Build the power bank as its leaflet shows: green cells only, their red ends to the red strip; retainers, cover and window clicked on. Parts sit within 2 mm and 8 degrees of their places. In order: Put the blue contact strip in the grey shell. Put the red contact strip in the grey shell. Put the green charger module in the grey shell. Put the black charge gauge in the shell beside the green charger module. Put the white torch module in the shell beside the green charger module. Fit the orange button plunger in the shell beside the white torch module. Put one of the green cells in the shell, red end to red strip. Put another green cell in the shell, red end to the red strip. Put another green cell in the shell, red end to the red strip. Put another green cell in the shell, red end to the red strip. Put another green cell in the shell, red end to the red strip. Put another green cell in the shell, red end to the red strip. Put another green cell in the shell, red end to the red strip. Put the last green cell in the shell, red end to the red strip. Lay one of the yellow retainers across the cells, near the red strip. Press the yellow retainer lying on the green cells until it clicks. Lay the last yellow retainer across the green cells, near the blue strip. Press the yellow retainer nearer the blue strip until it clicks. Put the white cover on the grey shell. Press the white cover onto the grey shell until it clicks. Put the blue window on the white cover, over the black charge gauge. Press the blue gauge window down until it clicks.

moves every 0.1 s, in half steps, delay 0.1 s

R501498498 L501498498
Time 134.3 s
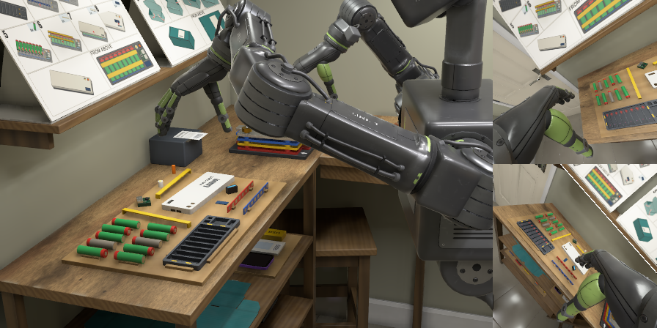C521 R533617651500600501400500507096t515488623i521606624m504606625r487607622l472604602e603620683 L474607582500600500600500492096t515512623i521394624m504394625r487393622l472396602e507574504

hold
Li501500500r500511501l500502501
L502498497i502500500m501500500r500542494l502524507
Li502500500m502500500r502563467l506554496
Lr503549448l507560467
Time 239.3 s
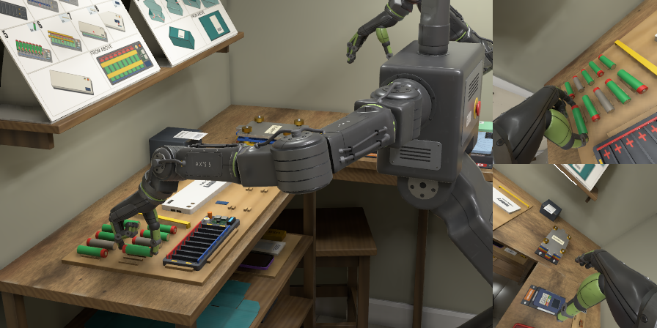C521 R585617754501600500410500544096t515488623i521606624m504606625r487607622l472604602e662620758 L442671590501600500593499463040t515492624i515417625m507457569r490460561l479460555e521609532

L592494484496500492500m500500497r500499498l500499498
L570500488498500493500
L545500494499500494500m500500497r500499498l500499498
L520500497
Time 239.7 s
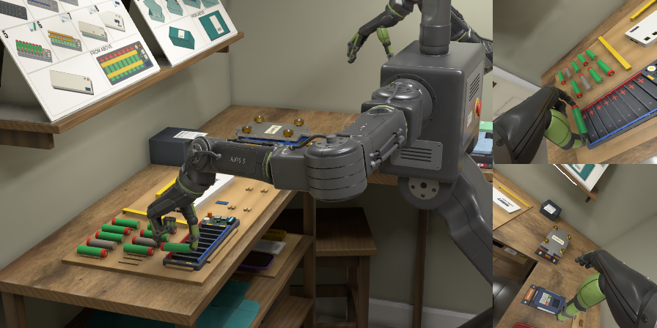C521 R586617754500600500410500544096t515488623i521606624m504606625r487607622l472604602e662620758 L461669587505600497593494464040t515492624i515417625m507457566r490460558l479459552e533609524

L504500501
Lm500499499r499499499l500499500
hold
hold
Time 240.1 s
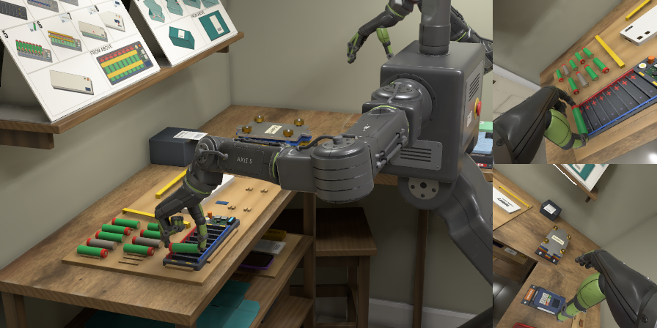C521 R586617754501600500410500544096t515488623i521606624m504606625r487607622l472604602e662620758 L463669586507600497593493464040t515492624i515417625m507456564r490459557l478459551e534609523

Lm500499499r500498499
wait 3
L500502500
L498508499
L498510499500498503500
L498508499
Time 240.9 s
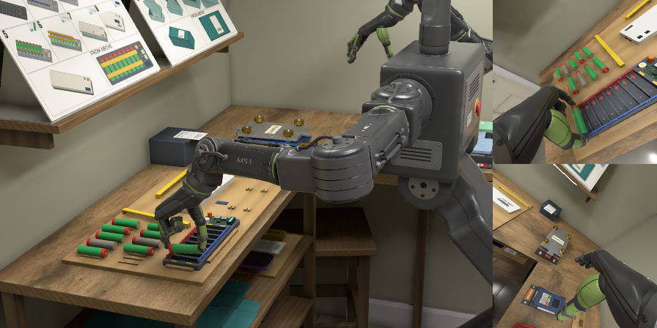C521 R586617754501600500410500544096t515488623i521606624m504606625r487607622l472604602e662620758 L463670586507600497593492464041t515492624i515417625m507455562r490457556l478458551e534609523

L497506500
L496504502502500501500
L499504502504500508500
L503506500505500516500
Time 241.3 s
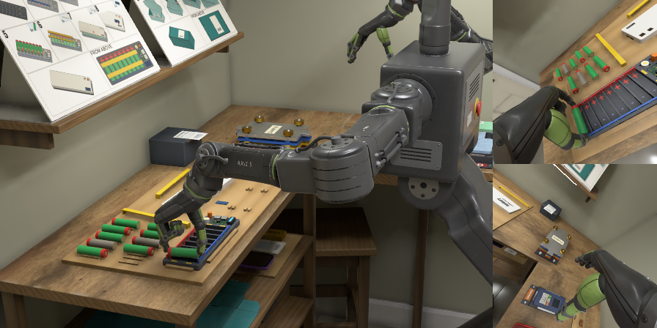C521 R586617754501600500410500544096t515488623i521606624m504606625r487607622l472604602e662620758 L463672586505600498593494465041t515492624i515417625m507455562r490457556l478458551e534609523

L506506499505500514500
L503504500
hold
hold
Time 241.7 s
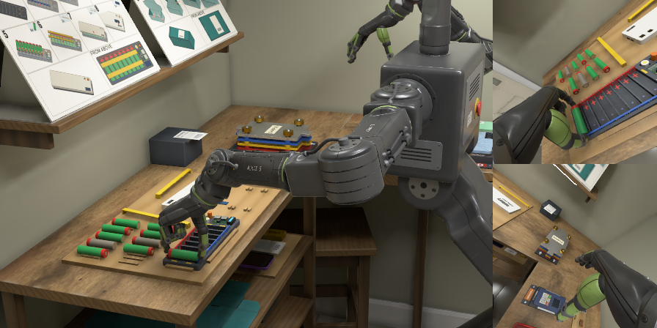C521 R586617754500600500410500544096t515488623i521606624m504606625r487607622l472604602e662620758 L463673586497600501593503465041t515492624i515417625m507455562r490457556l478458551e538609521

hold
hold
L500500500t501490500i500510499
Lt500497500i500503500
Lt500501500i500499500
